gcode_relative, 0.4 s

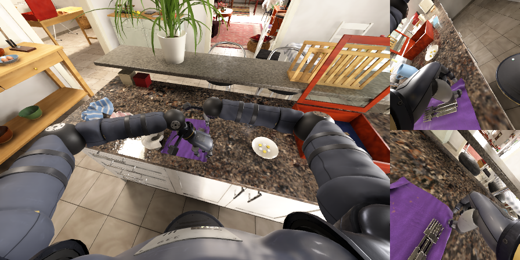R 578 -120 33, 0 0 -100, 96 -26 0, 9, tips 15 29 124, 15 63 125, 6 43 75, -10 40 66, -21 39 60. L 387 -67 30, 0 -1 -100, 26 97 -1, 11, tips 15 -28 125, 15 -65 125, 6 -43 74, -10 -40 66, -21 -39 60. Base. Head -6 52. Camera 125 -7 546, 62 -6 -78, -10 -100 0

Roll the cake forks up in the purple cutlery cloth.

T1 G91 G1 X-0.4 Y-0.1 Z-9.3 A0.0 B0.0 C0.0 S9.4
T2 G91 G1 X0.3 Y0.1 Z-7.8 A0.0 B0.0 C0.0 S10.8
